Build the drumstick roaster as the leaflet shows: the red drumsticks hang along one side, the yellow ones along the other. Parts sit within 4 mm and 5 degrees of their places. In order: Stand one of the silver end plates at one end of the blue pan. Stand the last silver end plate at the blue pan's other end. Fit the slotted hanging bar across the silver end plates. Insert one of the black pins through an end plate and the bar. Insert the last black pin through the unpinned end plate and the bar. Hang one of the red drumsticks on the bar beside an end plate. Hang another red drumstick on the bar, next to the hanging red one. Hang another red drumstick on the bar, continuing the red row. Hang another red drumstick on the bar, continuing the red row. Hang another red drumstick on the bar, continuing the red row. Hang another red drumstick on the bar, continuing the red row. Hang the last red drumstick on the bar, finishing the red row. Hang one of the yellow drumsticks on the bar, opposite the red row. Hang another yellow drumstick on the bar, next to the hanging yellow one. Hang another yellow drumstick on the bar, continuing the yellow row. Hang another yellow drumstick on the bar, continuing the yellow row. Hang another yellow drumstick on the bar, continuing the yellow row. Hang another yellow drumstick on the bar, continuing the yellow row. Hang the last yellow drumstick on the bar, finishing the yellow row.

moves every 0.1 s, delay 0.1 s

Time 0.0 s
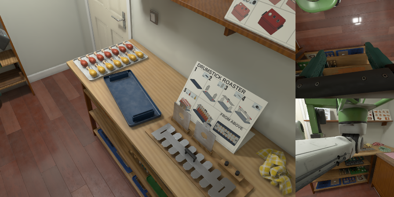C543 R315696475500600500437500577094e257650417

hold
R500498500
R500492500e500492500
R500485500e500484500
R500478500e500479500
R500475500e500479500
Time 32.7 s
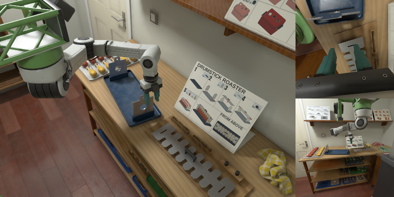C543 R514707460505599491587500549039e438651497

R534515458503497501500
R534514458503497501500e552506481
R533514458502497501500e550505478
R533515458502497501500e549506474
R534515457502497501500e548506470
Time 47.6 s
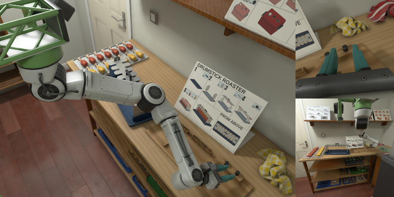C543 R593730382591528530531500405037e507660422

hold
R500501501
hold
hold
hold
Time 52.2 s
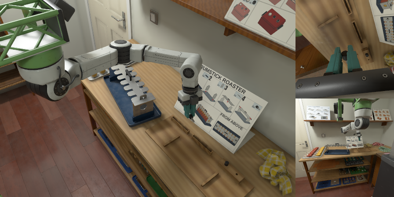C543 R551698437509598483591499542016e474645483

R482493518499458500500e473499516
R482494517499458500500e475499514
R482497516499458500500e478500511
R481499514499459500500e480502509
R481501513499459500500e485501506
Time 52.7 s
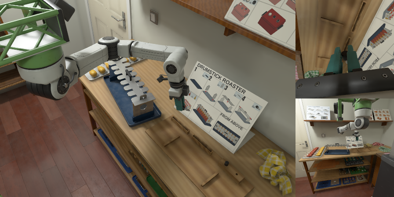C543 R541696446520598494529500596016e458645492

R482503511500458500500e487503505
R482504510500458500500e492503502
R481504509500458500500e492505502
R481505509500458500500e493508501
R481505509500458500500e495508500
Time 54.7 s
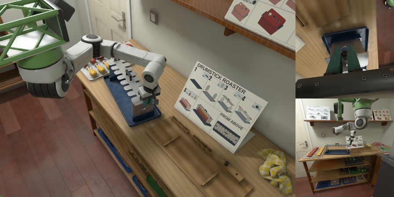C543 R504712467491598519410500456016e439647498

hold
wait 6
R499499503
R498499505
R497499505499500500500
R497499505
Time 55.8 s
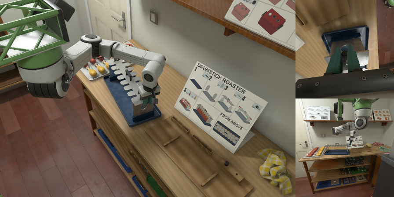C543 R503711469491598518410500456016e437647498

R497500505
R497500505
R497500505
R498500505
R498500505
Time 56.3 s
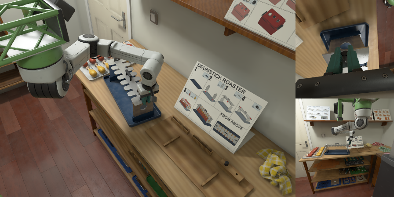C543 R502711471491598518410500456016e434646499

R497500505
R497500506
R497500505
R498499503
hold
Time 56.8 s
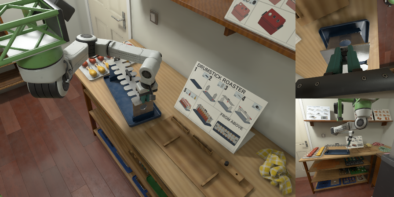C543 R501712474491598518410500456016e432646499

hold
hold
R500500500500500500512
hold
hold
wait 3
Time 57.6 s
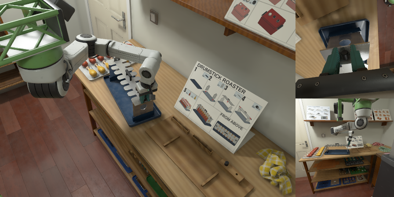C543 R501712474491598518410500456028e432646499

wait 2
R503495494e506496500
R507490487500501500500e512493500
R512486479500507500500e519492499
R516486474500514500500e523492498
R519489474500524500500e524491497
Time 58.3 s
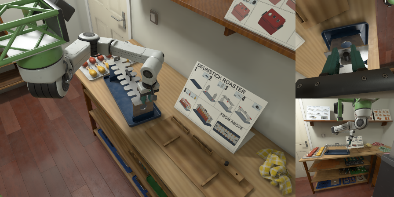C543 R504708469492598518408500460028e437644499

R520494477500533500503e522492496
R521498478500539500500e520492496
R522499477500541500500e519492496
R522499476500541500500e518492496
R521500476500541500504e518491495
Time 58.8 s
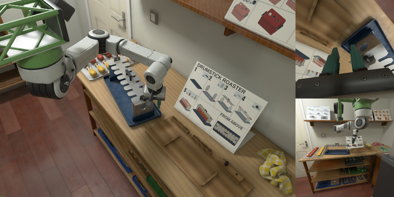C543 R516705455505598520403499526032e451639496

R521500476499542501500
R521501476499542502500
R520502476498541503500
R520503476498541503500e520496491
R520504476499541504500
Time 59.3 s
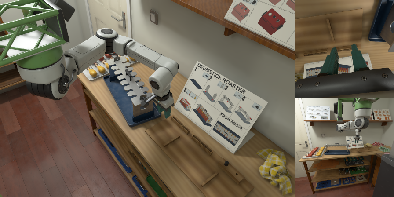C543 R526706443513599511442498581033e459637493

R519504476499541504503
R518504476499541506500
R518504477501541506500e529500482
R518505477504540508500e535495477
R517505479507540509500e538494472
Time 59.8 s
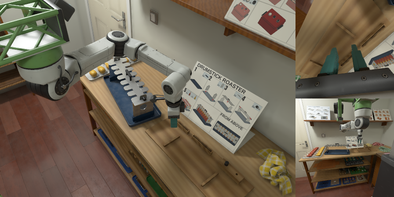C543 R536708431508600502514497599033e472637486

R516505481510539510500e541492466
R516505482513537511500e541489462
R517504483515536512500e542489455
R517504484517536512500e539490451
R517504484517536511500e534492451
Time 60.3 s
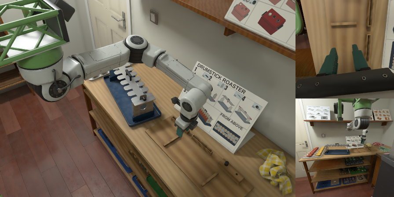C543 R545711421494598520576491565036e493632467

R518504484517536509500e529493451
R520504484518536507500e524494454
R522504483519536503500e520492455
R523507482520537499500
R525504482519537495500
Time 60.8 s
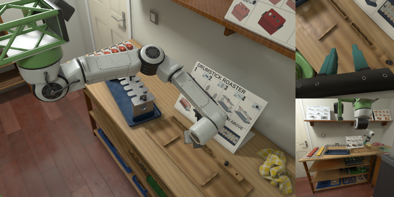C543 R555714412505585553600494501036e508629441

R525507480518536492500
R526507479517536489500e508495470
R525507477517536488500
R524507477517535488500e504507483
R524511479516533488500
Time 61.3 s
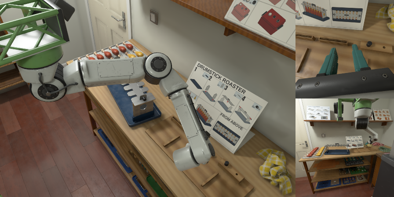C543 R570717400560557556572492431036e513628423

R525516482515530488500e498532502
R526523488512523488500e494548510
R525530498509514488500e491553508
R519527502506507491500e491545502
R512520504503503494500e492532501
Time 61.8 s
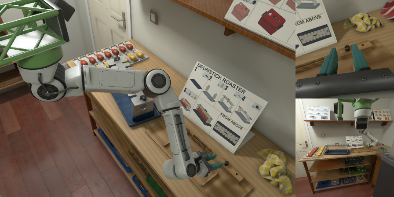C543 R583727394587532537539500408036e511644423

R505510504e495517503
R501504502
hold
hold
hold
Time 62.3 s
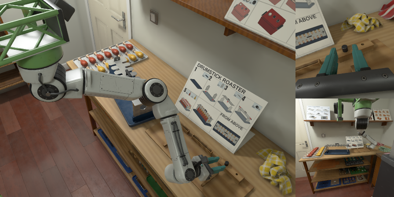C543 R586732395590526535536500407036e509653424

hold
R505502503
R510505506
R516508508
R519508509500500499497
R518507508
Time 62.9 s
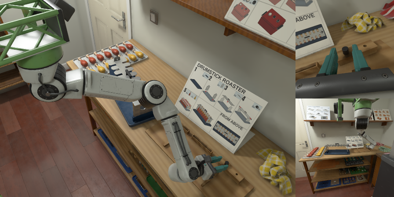C543 R592735398590526536537500407036e508656422

R513505506
R507502503
hold
hold
R500499500500500500476
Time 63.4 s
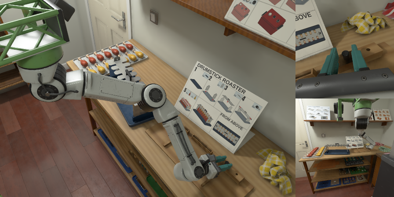C543 R596737399590526535537500407033e508658421

R500499500
hold
hold
hold
hold
R500492500
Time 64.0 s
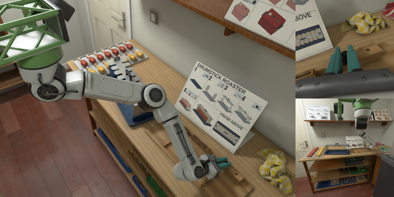C543 R596737399590526535537500407016e508658421

R500484500
R500476500
R497473502499498502500e506475509
R488474507496493506500e505473513
R478478513493487510500
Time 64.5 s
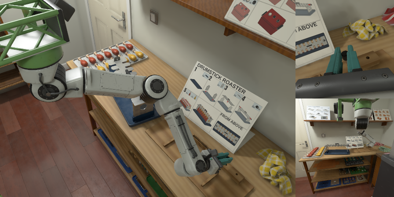C543 R594725400587530538540499408016e510647427

R468481519490480515500
R461483521488477518500
R457485521486476518500
R456485522484475517500
R456486521483474516500e489491531
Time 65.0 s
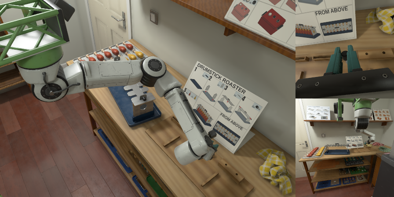C543 R573716411555562556573497432016e507638442

R457486519481475514500
R457486518480475513500
R457486518479475511500
R457486516478475509500
R458486515478475507500e467507544
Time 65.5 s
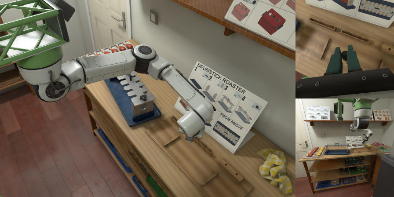C543 R553709420519587546594497467016e500637457

R459486515477475505500
R460486514477475503500
R461487514476475500500
R462487513476475498500
R464487513477476497500
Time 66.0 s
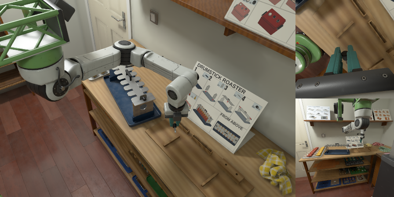C543 R532702427502600510599497512016e478644480

R467488513479477496500
R474491510484482496500e448520517
R483494506489488498500
R492497502494494499500
R498499501
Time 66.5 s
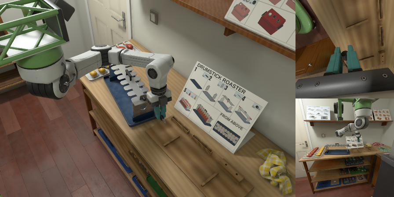C543 R519697432509598481590500544016e449657492

R500499500500500500500
hold
hold
B501503500
R500500500 B502509500
